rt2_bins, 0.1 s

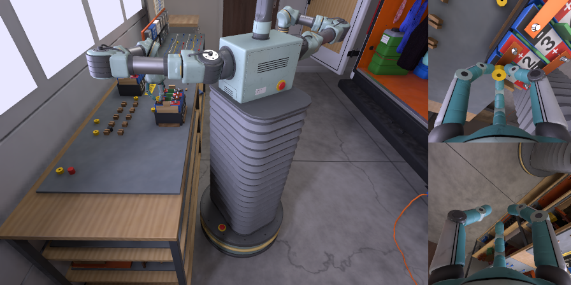R 328 -421 232, 0 0 -100, 33 94 0, 34, tips 0 -25 146, 22 12 147, -22 12 147. L 348 339 163, 0 0 -100, 59 -80 0, 21, tips 0 18 147, 16 -9 146, -16 -9 146. Base. Camera -691 615 729, 67 -39 -64, -50 -87 1

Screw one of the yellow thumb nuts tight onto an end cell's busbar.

0 128 128 128 128 128 128 193 128 128 128 128 128 128 128 128 128 128 128 128 128 128 85 245 128 128 128 128 128 128 128 128 128 128 128 128
